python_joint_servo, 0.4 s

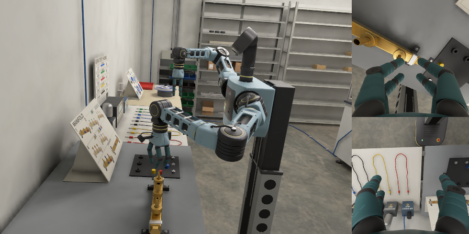R joints -3 119 23 120 -56 90 127, 362 -305 300, 0 0 -100, 0 100 0, 112, tips 19 -66 131, 19 66 131, -19 66 131, -19 -66 131. L joints 63 66 -61 115 -98 98 -14, 430 281 135, 0 0 -100, 50 -86 0, 26, tips 19 22 131, 19 -20 131, -19 -21 131, -19 21 131. Torso joints 756. Base. Camera 396 1271 639, -2 -95 -30, -100 0 7
right.servo_j([-0.059, 2.075, 0.399, 2.101, -0.976, 1.574, 2.222])
right.gripper.move(0.112)
right.move_thumb(0.019, -0.066, 0.131)
right.move_index(0.019, 0.066, 0.131)
right.move_middle(-0.019, 0.066, 0.131)
right.move_ring(-0.019, -0.066, 0.131)
left.servo_j([1.101, 1.147, -1.058, 2.000, -1.712, 1.715, -0.251])
left.gripper.move(0.026)
left.move_thumb(0.019, 0.022, 0.131)
left.move_index(0.019, -0.020, 0.131)
left.move_middle(-0.019, -0.021, 0.131)
left.move_ring(-0.019, 0.021, 0.131)
torso.move(0.756)
base.move(0.000, 0.000, 0.000)

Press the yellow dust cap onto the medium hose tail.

right.servo_j([-0.056, 2.073, 0.399, 2.102, -0.976, 1.575, 2.222])
left.servo_j([1.083, 0.844, -1.127, 1.901, -1.851, 1.730, 0.761])
left.gripper.move(0.027)
left.move_index(0.019, -0.022, 0.131)
left.move_middle(-0.019, -0.022, 0.131)
left.move_ring(-0.019, 0.022, 0.131)
